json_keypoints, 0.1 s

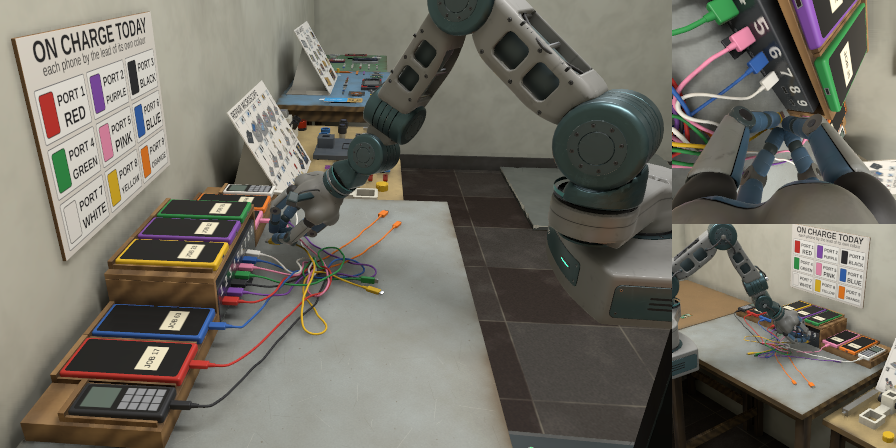R 655 -97 61, 69 -22 -69, 6 -93 36, 9, tips 0 -20 158, 9 0 159, 0 8 160, -11 0 158. Base. Camera 433 862 530, 11 -90 -42, -99 -12 0
{"arm": {"points": [571.9, -70.9, 144.1, 653.8, -83.8, 56.3, 655.6, -110.6, 66.6], "thumb": [0.0, -19.7, 158.3], "index": [9.3, 0.0, 159.3], "middle": [0.0, 8.2, 159.8], "ring": [-10.6, 0.0, 157.6]}, "base": [0.0, 0.0, 0.000]}

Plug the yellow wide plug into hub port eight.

{"arm": {"points": [577.3, -80.7, 145.9, 658.5, -82.6, 57.0, 662.2, -101.3, 63.0], "thumb": [0.0, 5.4, 143.4], "index": [-27.7, 0.0, 130.3], "middle": [0.0, -30.8, 129.9], "ring": [23.4, 0.0, 132.6]}}
